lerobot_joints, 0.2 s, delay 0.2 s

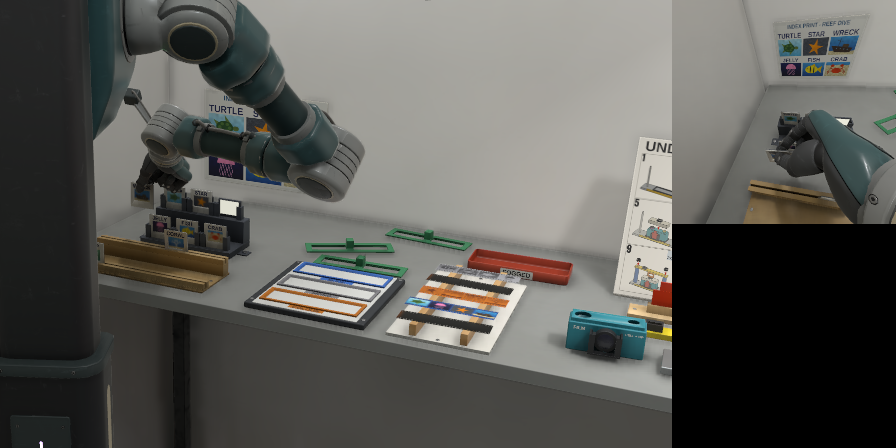R joints 35 34 -63 105 5 -60 114, 567 -3 137, 29 58 -76, 87 -50 -5, 0, tips 15 40 124, 17 53 126, 6 44 64, -10 41 58, -22 41 52. Torso joints 815. Base. Camera -1188 -323 651, 95 -2 -31, -1 -100 4
{"j1.pos": 35.2, "j2.pos": 33.8, "j3.pos": -62.8, "j4.pos": 105.3, "j5.pos": 5.4, "j6.pos": -60.3, "j7.pos": 114.3, "grip.pos": 0, "thumb_x.pos": 15.1, "thumb_y.pos": 40.0, "thumb_z.pos": 124.0, "index_x.pos": 16.9, "index_y.pos": 52.6, "index_z.pos": 125.6, "middle_x.pos": 6.5, "middle_y.pos": 44.1, "middle_z.pos": 64.3, "ring_x.pos": -9.8, "ring_y.pos": 40.8, "ring_z.pos": 57.5, "little_x.pos": -21.6, "little_y.pos": 40.6, "little_z.pos": 52.0, "t1.pos": 814.7, "forward.pos": 0.0, "left.pos": 0.0, "turn_left.pos": 0.0}

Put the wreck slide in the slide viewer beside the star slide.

{"j1.pos": 38.7, "j2.pos": 44.4, "j3.pos": -59.7, "j4.pos": 104.0, "j5.pos": 17.4, "j6.pos": -51.8, "j7.pos": 108.3, "grip.pos": 0, "thumb_x.pos": 16.2, "thumb_y.pos": 51.3, "thumb_z.pos": 119.8, "index_x.pos": 18.7, "index_y.pos": 40.5, "index_z.pos": 121.0, "middle_x.pos": 6.5, "middle_y.pos": 45.0, "middle_z.pos": 62.7, "ring_x.pos": -9.8, "ring_y.pos": 42.1, "ring_z.pos": 56.3, "little_x.pos": -21.4, "little_y.pos": 41.0, "little_z.pos": 51.6, "t1.pos": 814.8, "forward.pos": 0.0, "left.pos": 0.0, "turn_left.pos": 0.0}
